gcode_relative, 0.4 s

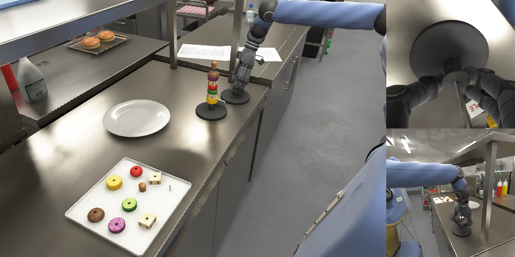R 789 -399 926, 7 39 -92, -81 56 18, 25, tips 0 -17 178, 15 27 181, -15 34 178. Base. Camera 55 542 1552, 59 -55 -59, -68 -74 1

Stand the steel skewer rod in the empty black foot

G91 G1 X0.0 Y0.0 Z0.0 A0.0 B0.0 C0.0 S47.5
M100 (thumb) 0.0 -20.0 -0.6
M100 (index) 0.0 8.1 -1.8
M100 (middle) 0.0 11.5 0.1
